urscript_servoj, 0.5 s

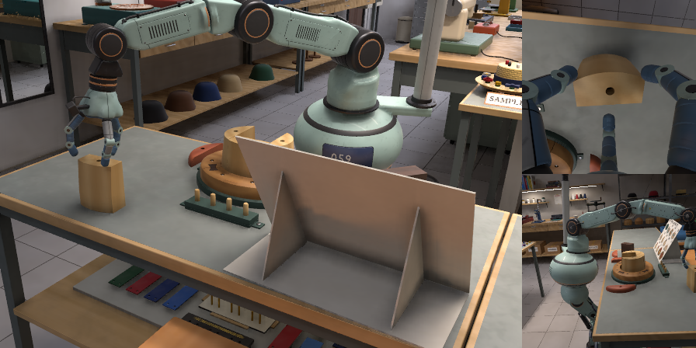R joints 51 65 33 6 69 86, 462 -576 136, 11 -13 -99, -74 -68 1, 83, tips 0 -49 146, 43 25 146, -43 25 147. Torso joints 290. Base. Camera 1563 -50 591, -91 -12 -39, -14 99 2
servoj([0.8842, 1.1258, 0.5710, 0.0964, 1.1985, 1.4972])
rq_move(106)
set_thumb([0.000, -0.049, 0.146])
set_index([0.043, 0.025, 0.146])
set_middle([-0.043, 0.025, 0.147])
set_torso([0.290])
set_base([0.000, 0.000, 0.0000])

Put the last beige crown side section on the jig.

servoj([0.8797, 1.2034, 0.5009, 0.0958, 1.1896, 1.5011])
rq_move(107)
set_middle([-0.043, 0.024, 0.147])
set_base([0.000, 0.000, -0.0001])
